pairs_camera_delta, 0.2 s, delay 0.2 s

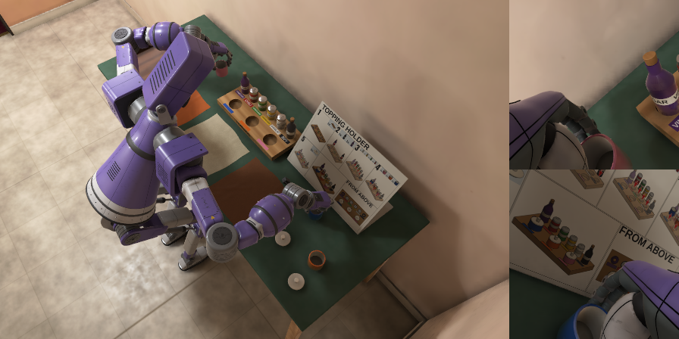R 229 145 1454, 2 52 85, 94 -30 16, 50, tips 15 15 124, 24 79 125, 6 80 125, -10 43 56. L -152 -475 1767, 2 52 86, -88 41 -23, 51, tips 15 -13 124, 24 -78 125, 7 -78 125, -10 -42 56. Base. Camera 1367, -1 -52 -85

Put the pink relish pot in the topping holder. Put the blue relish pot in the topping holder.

R: position x=+0 y=+0 z=+0 grip=-15 thumb thumb_x=+1 thumb_y=+22 thumb_z=-4 index index_x=-1 index_y=-11 index_z=-1 middle middle_x=+0 middle_y=-11 middle_z=-2 ring ring_x=+0 ring_y=+0 ring_z=+0 | L: position x=-21 y=+57 z=-37 rotation rx=-0.2 ry=+3.8 rz=+6.1 grip=-15 thumb thumb_x=+1 thumb_y=-23 thumb_z=-4 index index_x=-1 index_y=+11 index_z=-2 middle middle_x=+0 middle_y=+12 middle_z=-3 ring ring_x=+0 ring_y=+1 ring_z=+0 | base forward=+0 left=+0 turn_left=+0.0
